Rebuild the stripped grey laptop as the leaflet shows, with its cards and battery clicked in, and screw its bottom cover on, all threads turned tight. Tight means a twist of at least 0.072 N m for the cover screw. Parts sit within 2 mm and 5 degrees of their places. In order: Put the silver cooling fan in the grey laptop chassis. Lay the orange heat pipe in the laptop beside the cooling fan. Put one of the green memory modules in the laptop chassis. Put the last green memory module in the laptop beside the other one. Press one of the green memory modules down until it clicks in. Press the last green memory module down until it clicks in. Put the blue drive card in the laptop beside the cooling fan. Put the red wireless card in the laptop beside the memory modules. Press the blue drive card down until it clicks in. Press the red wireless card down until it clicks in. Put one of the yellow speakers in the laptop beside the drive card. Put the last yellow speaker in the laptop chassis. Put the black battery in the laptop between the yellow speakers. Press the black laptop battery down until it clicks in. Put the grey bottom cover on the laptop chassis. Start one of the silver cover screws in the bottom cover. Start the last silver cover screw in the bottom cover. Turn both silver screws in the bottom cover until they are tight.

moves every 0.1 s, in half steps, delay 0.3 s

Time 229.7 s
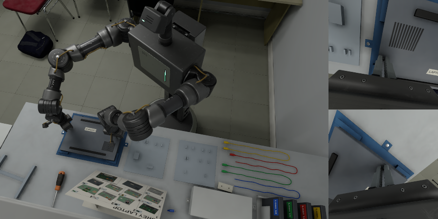C565 R357800361500600500442500582008e369710416 L431800347500600500405500531008e473691324

R500500500501622502500e500502500 L500500500500624500500e502502499
R501500502501622502500e500500500 L500500500500622500500e502504496
R500500503500622500500e502498499 L500500500500622500500
R500500503500622500500 L500500500500622500500e502502499
R501500502500622500500e500502500 L500500500500622500500e503504497
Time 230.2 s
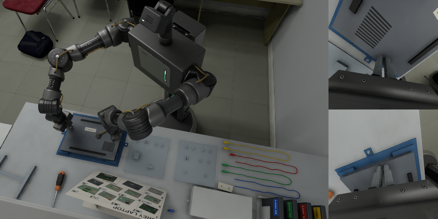C565 R357800361500600500542500591008e369709417 L431800347500600500480500598008e473691325

R501500502500624500500e502494499 L501500502500622500500e506510495
R501500502502622499500e502492499 L501500502500622500500e500506497
R501500502500622500500e502500499 L501500502500624500500e500502500
R501500502500622500500e500502500 L501500502499622498500e498496504
R501502502500622500500e500504500 L501500502499622498500e497496505
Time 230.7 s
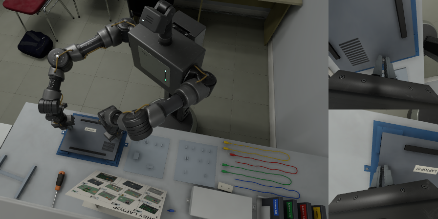C565 R357800361500600500600500509008e369710417 L431800347500600500575500566008e473691324

R501502502500624500500 L501500502500622500500
R501502502500606500500 L501500502502606499500
R501502502500564500500 L501500502502564499500
hold
hold
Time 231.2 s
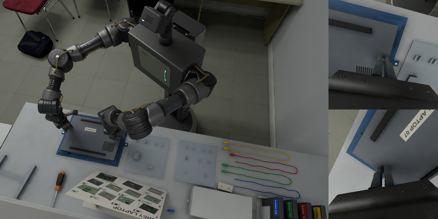C565 R357800361500600500558500419008e369710417 L431800347499600500595500470008e473690325

hold
R501500502499498498509 L501500502500500500509
hold
hold
hold
R500500500500484500500 L499500498500482500500
